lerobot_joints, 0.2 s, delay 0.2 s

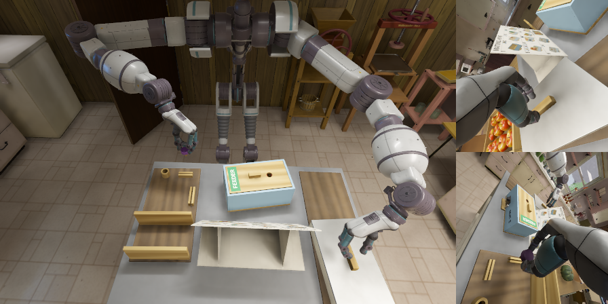R joints 122 79 -114 136 66 -41 -7, 540 -249 223, 31 -14 -94, 42 91 0, 9, tips 31 32 154, 29 83 155, 8 42 102. L joints 93 41 -78 49 118 -61 -100, 924 363 124, 36 2 -93, -4 100 0, 34, tips 21 -31 153, 30 -85 154, 6 -85 154. Torso joints 502. Base. Camera 1237 -71 954, -68 0 -73, 1 100 0
{"right_j1.pos": 121.9, "right_j2.pos": 79.2, "right_j3.pos": -114.0, "right_j4.pos": 135.9, "right_j5.pos": 66.4, "right_j6.pos": -40.8, "right_j7.pos": -6.6, "right_grip.pos": 8, "right_thumb_x.pos": 30.6, "right_thumb_y.pos": 32.5, "right_thumb_z.pos": 154.1, "right_index_x.pos": 29.0, "right_index_y.pos": 82.5, "right_index_z.pos": 154.7, "right_middle_x.pos": 7.9, "right_middle_y.pos": 41.7, "right_middle_z.pos": 102.1, "left_j1.pos": 93.1, "left_j2.pos": 40.7, "left_j3.pos": -77.9, "left_j4.pos": 48.9, "left_j5.pos": 118.0, "left_j6.pos": -61.2, "left_j7.pos": -100.1, "left_grip.pos": 28, "left_thumb_x.pos": 21.1, "left_thumb_y.pos": -30.8, "left_thumb_z.pos": 153.3, "left_index_x.pos": 29.9, "left_index_y.pos": -84.9, "left_index_z.pos": 154.4, "left_middle_x.pos": 6.0, "left_middle_y.pos": -85.0, "left_middle_z.pos": 154.5, "t1.pos": 501.7, "forward.pos": 0.0, "left.pos": 0.0, "turn_left.pos": 0.0}

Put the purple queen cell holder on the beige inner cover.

{"right_j1.pos": 118.5, "right_j2.pos": 65.0, "right_j3.pos": -108.4, "right_j4.pos": 135.7, "right_j5.pos": 57.9, "right_j6.pos": -45.3, "right_j7.pos": 10.9, "right_grip.pos": 0, "right_thumb_x.pos": 31.2, "right_thumb_y.pos": 41.8, "right_thumb_z.pos": 152.2, "right_index_x.pos": 29.0, "right_index_y.pos": 74.6, "right_index_z.pos": 152.6, "right_middle_x.pos": 7.9, "right_middle_y.pos": 41.7, "right_middle_z.pos": 102.3, "left_j1.pos": 93.0, "left_j2.pos": 40.7, "left_j3.pos": -77.8, "left_j4.pos": 48.8, "left_j5.pos": 118.0, "left_j6.pos": -61.2, "left_j7.pos": -100.1, "left_grip.pos": 29, "left_thumb_x.pos": 21.3, "left_thumb_y.pos": -30.3, "left_thumb_z.pos": 152.8, "left_index_x.pos": 29.9, "left_index_y.pos": -85.0, "left_index_z.pos": 154.4, "left_middle_x.pos": 5.9, "left_middle_y.pos": -85.1, "left_middle_z.pos": 154.4, "t1.pos": 501.8, "forward.pos": -0.1, "left.pos": 0.0, "turn_left.pos": 0.0}
